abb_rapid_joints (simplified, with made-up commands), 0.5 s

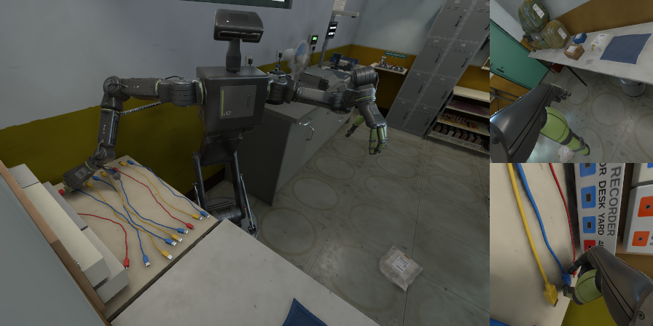R joints 97 131 -146 96 -8 -45 71, -5 -724 17, -47 -48 -74, 72 -70 0, 12, tips 15 27 124, 15 66 125, 6 44 74, -10 40 66, -21 39 59. L joints 76 59 -42 106 68 -98 36, 498 313 391, 0 0 -100, -100 0 0, 96, tips 15 12 123, 21 -106 124, 4 -106 125, -13 -107 122, -28 -104 102. Torso joints 450. Base. Camera 948 -364 763, -72 36 -59, 39 92 9
T_ROB_R: MoveAbsJ [96.5,130.6,-146.2,96.1,-8.0,-44.8,71.2], v10, fine, tool0;
T_ROB_R: g_MoveTo 12.3;
T_ROB_R: Set_thumb [14.7,27.2,124.1];
T_ROB_R: Set_index [15.3,65.5,124.9];
T_ROB_R: Set_middle [6.3,43.5,74.3];
T_ROB_R: Set_ring [-10.0,40.1,65.8];
T_ROB_R: Set_little [-21.0,39.3,59.4];
T_ROB_L: MoveAbsJ [76.4,58.7,-42.4,106.2,67.7,-97.7,35.6], v10, fine, tool0;
T_ROB_L: g_MoveTo 96.0;
T_ROB_L: Set_thumb [15.0,12.0,123.1];
T_ROB_L: Set_index [21.1,-105.6,124.2];
T_ROB_L: Set_middle [4.0,-106.2,125.3];
T_ROB_L: Set_ring [-12.6,-106.9,121.5];
T_ROB_L: Set_little [-28.2,-104.4,102.2];
Set_torso [450.1];
Set_base [0.0,0.0,0.0];

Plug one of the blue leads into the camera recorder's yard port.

T_ROB_R: MoveAbsJ [103.6,134.7,-146.8,94.1,-8.5,-43.8,64.0], v60, fine, tool0;
T_ROB_R: g_MoveTo 12.6;
T_ROB_R: Set_thumb [14.8,27.1,124.2];
T_ROB_R: Set_index [15.2,66.0,125.0];
T_ROB_R: Set_middle [6.2,43.4,74.5];
T_ROB_R: Set_ring [-10.1,40.4,65.4];
T_ROB_R: Set_little [-21.2,39.2,59.0];
T_ROB_L: MoveAbsJ [76.2,58.7,-42.5,106.4,67.5,-97.5,35.7], v10, fine, tool0;
Set_torso [452.4];
